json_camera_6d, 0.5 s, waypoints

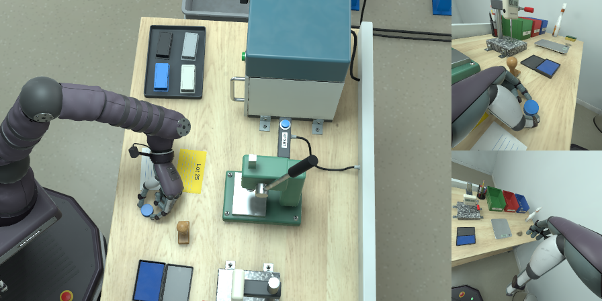R -457 207 1255, 1 39 92, 65 70 -30, 114, tips 15 -24 137, 21 109 141, 4 109 141, -13 110 136, -28 111 118. L -205 165 1823, -46 73 50, -72 -64 28, 21, tips 15 -9 140, 15 -57 141, 7 -35 80, -9 -32 70, -22 -32 63. Camera 1757, -1 -39 -92
{"right": {"position": [-0.457, 0.207, 1.255], "rotation": [0.757, -0.605, 0.249, 0.654, 0.695, -0.299], "gripper": 0.114, "thumb": [0.015, -0.024, 0.137], "index": [0.021, 0.109, 0.141], "middle": [0.004, 0.109, 0.141], "ring": [-0.013, 0.110, 0.136], "little": [-0.028, 0.111, 0.118]}, "left": {"position": [-0.205, 0.165, 1.823], "rotation": [-0.523, 0.231, -0.820, -0.717, -0.640, 0.277], "gripper": 0.021, "thumb": [0.015, -0.009, 0.140], "index": [0.015, -0.057, 0.141], "middle": [0.007, -0.035, 0.080], "ring": [-0.009, -0.032, 0.070], "little": [-0.022, -0.032, 0.063]}}

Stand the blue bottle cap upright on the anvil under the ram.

{"right": {"position": [-0.458, 0.207, 1.255], "rotation": [0.757, -0.604, 0.247, 0.653, 0.696, -0.300], "gripper": 0.114, "thumb": [0.015, -0.024, 0.137], "index": [0.021, 0.109, 0.141], "middle": [0.004, 0.109, 0.141], "ring": [-0.013, 0.110, 0.136], "little": [-0.028, 0.111, 0.118]}, "left": {"position": [-0.179, 0.133, 1.777], "rotation": [-0.472, 0.279, -0.836, -0.783, -0.570, 0.251], "gripper": 0.003, "thumb": [0.015, -0.024, 0.138], "index": [0.016, -0.044, 0.136], "middle": [0.007, -0.035, 0.076], "ring": [-0.009, -0.032, 0.066], "little": [-0.022, -0.032, 0.060]}}
